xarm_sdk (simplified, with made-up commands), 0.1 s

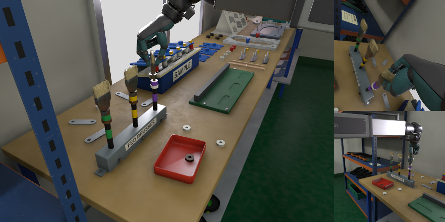R 763 -50 224, 0 1 -100, 82 57 1, 11, tips 15 33 122, 23 59 122, 6 59 123, -8 29 64, -17 31 56. Camera 382 533 480, 42 -74 -53, -87 -49 0
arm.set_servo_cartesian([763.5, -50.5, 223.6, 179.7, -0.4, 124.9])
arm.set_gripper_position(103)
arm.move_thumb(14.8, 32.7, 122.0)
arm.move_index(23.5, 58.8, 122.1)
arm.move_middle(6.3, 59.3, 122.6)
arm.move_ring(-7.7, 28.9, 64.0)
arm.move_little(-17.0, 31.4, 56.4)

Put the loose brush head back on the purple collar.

arm.set_servo_cartesian([760.1, -48.8, 223.6, 179.7, -0.4, 124.9])
arm.set_gripper_position(0)
arm.move_thumb(17.3, 50.6, 115.3)
arm.move_index(22.0, 51.7, 120.1)
arm.move_middle(6.0, 51.6, 119.5)
arm.move_ring(-8.0, 29.1, 62.7)
arm.move_little(-16.5, 31.4, 57.2)
